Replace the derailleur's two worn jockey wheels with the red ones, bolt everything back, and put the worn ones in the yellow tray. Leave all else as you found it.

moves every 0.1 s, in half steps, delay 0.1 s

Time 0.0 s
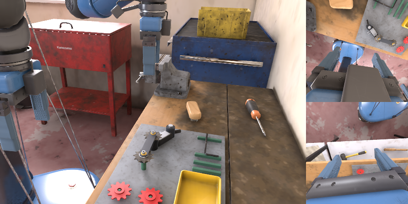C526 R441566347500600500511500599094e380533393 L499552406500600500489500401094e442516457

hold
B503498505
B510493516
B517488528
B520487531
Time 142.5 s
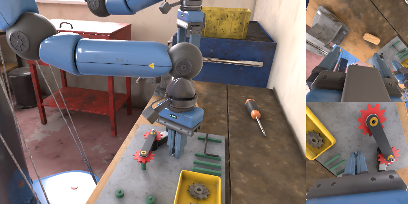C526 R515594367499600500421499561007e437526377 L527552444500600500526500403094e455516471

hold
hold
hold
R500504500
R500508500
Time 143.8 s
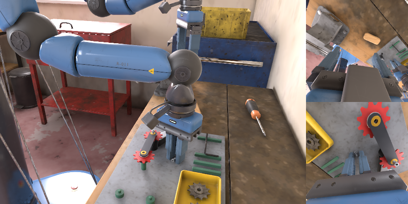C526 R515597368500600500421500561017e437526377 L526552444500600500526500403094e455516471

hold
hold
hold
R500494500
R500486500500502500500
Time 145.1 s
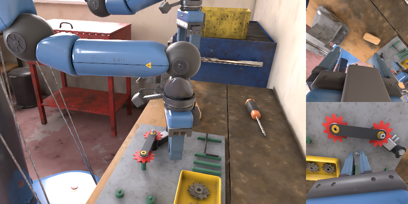C526 R514593366500600500504500600017e435527377 L527552444500600500526500403094e455516471

R493498492500606500500
R494498494500608500500
R496498493500608500500
R496498493500606500500
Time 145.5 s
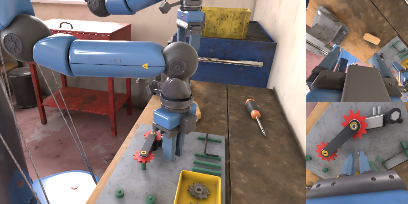C526 R513593364500600500575500566017e434527377 L527552444500600500526500403094e455516471

R494498494500606500500
R494500494500606500500
R496500493500604500500
R496498493500600500500
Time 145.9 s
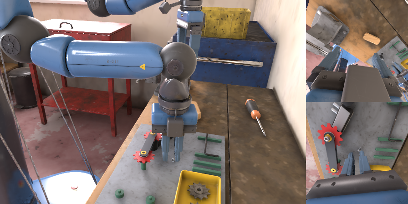C526 R512593363500600500600500492017e433528376 L527552444500600500526500403094e455516471

R495498496500580500500
R496500498500556500500
R499500498500530500500
hold
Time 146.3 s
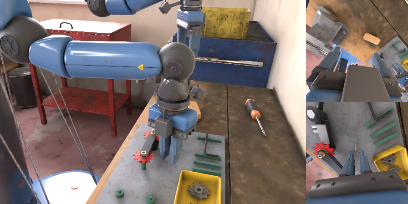C526 R511592362500600500582500442017e432528376 L527552444500600500526500403094e455516471

hold
hold
R501502502
R502506503
R503512505
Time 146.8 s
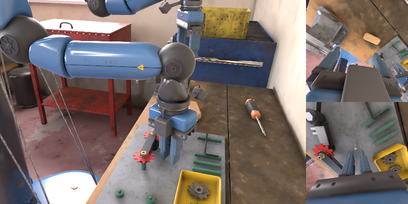C526 R511593362500600500581500441017e433528376 L527552444500600500526500403094e455516471

R503516505
R500514504
R501512502
R500508500
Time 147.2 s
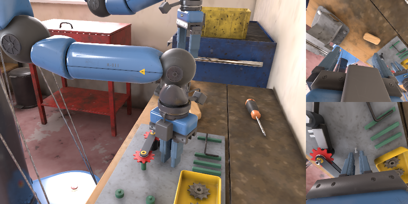C526 R512596363500600500581500441017e433527376 L527552444500600500526500403094e455516471

R500504500
hold
R500500500500500500497
hold
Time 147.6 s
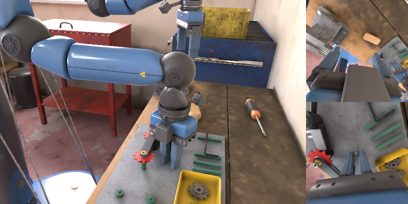C526 R512597363500600500581500441017e434527376 L527552444500600500526500403094e455516471

R500498500500500500496
hold
R500500500500500500497
hold
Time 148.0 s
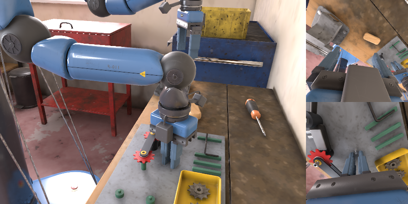C526 R512597363500600500581500441010e434527376 L527552444500600500526500403094e455516471

R500498500500500500497
hold
hold
R498500501
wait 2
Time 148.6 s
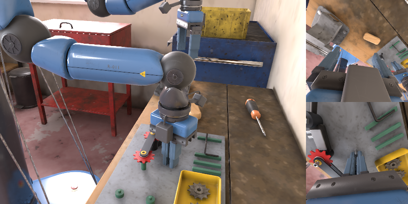C526 R512597363500600500581500441008e434527376 L527552444500600500526500403094e455516471

hold
R500494500
R500486500
R500476500500496500500
R500468500500488500500
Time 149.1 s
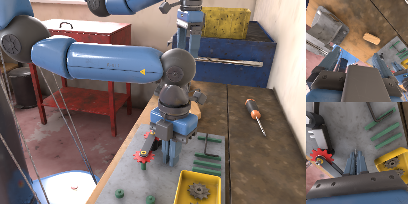C526 R512595363500600500581500441008e433527376 L527552444500600500526500403094e455516471

R500462500500476500500
R497458499500466500500
R497454499500456500500
R500456500498450501500
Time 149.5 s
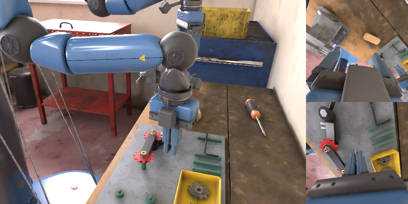C526 R512586363501600500591500459008e433528376 L527552444500600500526500403094e455516471

R500460500498448501500
R495464499501448502500
R492472498501448502500
R491482496500448500500
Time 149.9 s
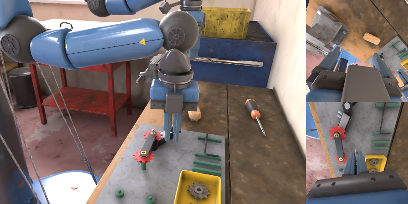C526 R511578363500600500600500498008e433528376 L527552444500600500526500403094e455516471

R488490496498450497500
R484496496494450494500
R482500494492448491500
R482500494487448487500
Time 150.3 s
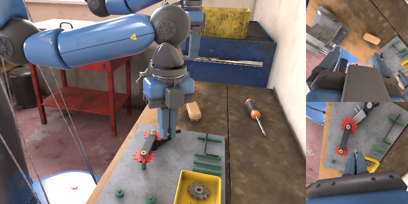C526 R508576362504600498593497536008e429529377 L527552444500600500526500403094e455516471

R482500494482450483500
R482500494477450481500
R481500493473452479500
R480500494469456476500
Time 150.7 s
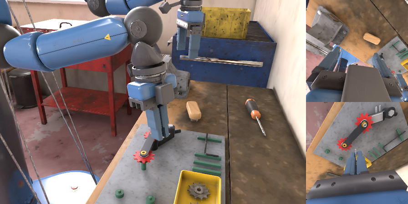C526 R505576360520597487572495569008e417532379 L527552444500600500526500403094e455516471

R480500494469466472500
R482500494471476471500
R485500495472488470500
R485500495476496468500
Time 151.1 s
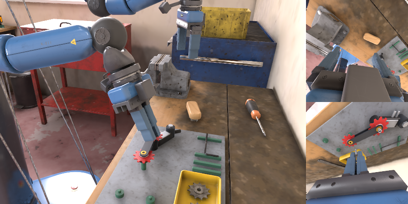C526 R500576359543586473553500585008e398533382 L527552444500600500526500403094e455516471

R485500495479500466500
R488500496479500466500
R492500498479500466500
R495498499479500466500
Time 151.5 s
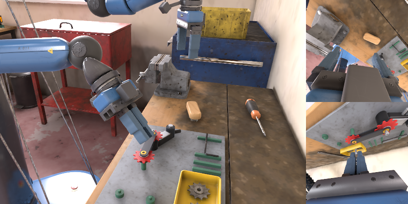C526 R498576358563567461553500585008e382531382 L527552444500600500526500403094e455516471

R497500499479500466500
R499502498480500467500
R500504500481500472500
R500504500484500477500
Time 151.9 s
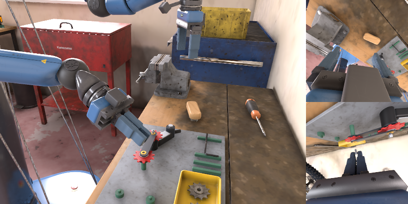C526 R497577358577543453553500585008e375530380 L527552444500600500526500403094e455516471

R502504499488500479500
R502504499491500485500
R500504500494500490500
R500506500496500493500
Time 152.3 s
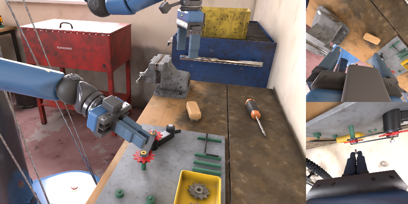C526 R497578358582529450552500585008e376530378 L527552444500600500526500403094e455516471

R500504500
R500502500
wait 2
R498502501
R498504501
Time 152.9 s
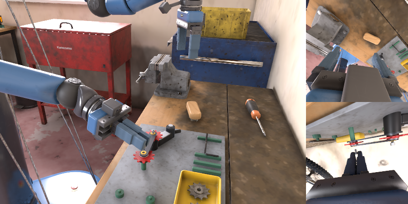C526 R497579358582526449552500585008e377530378 L527552444500600500526500403094e455516471

R498506501
R498506501
R500506500
hold
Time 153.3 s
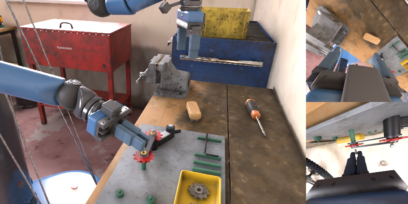C526 R497580358582526449552500585008e377530378 L527552444500600500526500403094e455516471

hold
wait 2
R499500498
hold
hold
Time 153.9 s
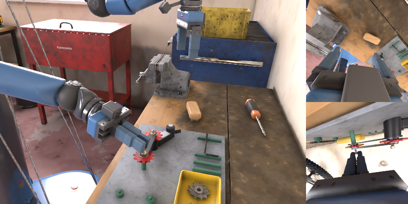C526 R497581358582526449552500585008e378530378 L527552444500600500526500403094e455516471

R500500500
R500502500
hold
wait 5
R501500497
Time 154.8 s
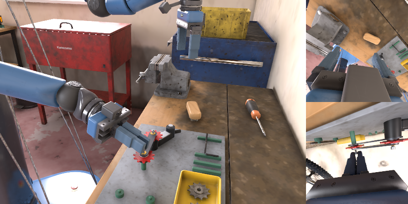C526 R497581358582526449552500585008e378530379 L527552444500600500526500403094e455516471

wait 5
R500500500
hold
R502502499
hold
